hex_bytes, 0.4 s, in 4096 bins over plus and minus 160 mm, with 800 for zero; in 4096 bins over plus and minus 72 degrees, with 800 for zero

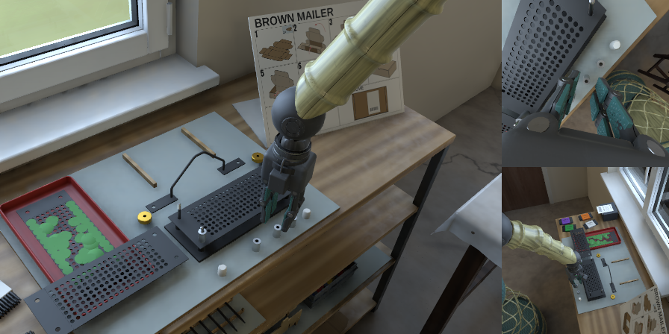R 122 723 693, 0 100 0, 90 0 -44, 30. Base. Camera 798, 6 66 75, 100 -9 0

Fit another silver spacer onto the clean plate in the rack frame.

81980E867800800800BAC800800800
